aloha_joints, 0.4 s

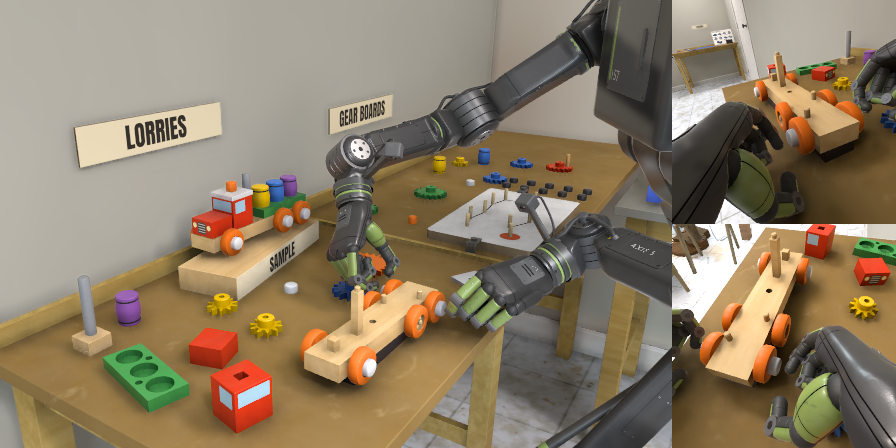R joints 54 0 -63 52 84 -65 -10, 459 122 830, -55 18 -82, 52 84 -16, 15, tips 17 25 107, 17 68 108, 6 43 74, -10 40 66, -22 39 59. L joints 1 40 -64 123 -49 -90 128, 355 191 814, 62 -10 -78, -57 -74 -36, 15, tips 17 -25 106, 17 -68 108, 6 -43 74, -10 -40 66, -22 -39 59. Torso joints 456. Base. Camera 471 1007 1244, 7 -94 -34, -100 -7 1
[0.010, 0.694, -1.111, 2.143, -0.852, -1.575, 2.238, 0.16, 0.017, -0.025, 0.106, 0.017, -0.068, 0.108, 0.006, -0.043, 0.074, -0.010, -0.040, 0.066, -0.022, -0.039, 0.059, 0.939, 0.007, -1.095, 0.907, 1.465, -1.137, -0.178, 0.16, 0.017, 0.025, 0.107, 0.017, 0.068, 0.108, 0.006, 0.043, 0.074, -0.010, 0.040, 0.066, -0.022, 0.039, 0.059, 0.456, 0.000, 0.000, 0.000]

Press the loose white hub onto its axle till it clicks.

[0.015, 0.686, -1.109, 2.140, -0.849, -1.576, 2.231, 0.16, 0.017, -0.026, 0.106, 0.017, -0.068, 0.108, 0.006, -0.043, 0.074, -0.010, -0.040, 0.065, -0.021, -0.039, 0.059, 0.952, -0.024, -1.090, 0.841, 1.489, -1.168, -0.246, 0.16, 0.017, 0.025, 0.107, 0.017, 0.068, 0.108, 0.006, 0.043, 0.074, -0.010, 0.041, 0.066, -0.021, 0.039, 0.059, 0.456, 0.000, 0.000, 0.000]
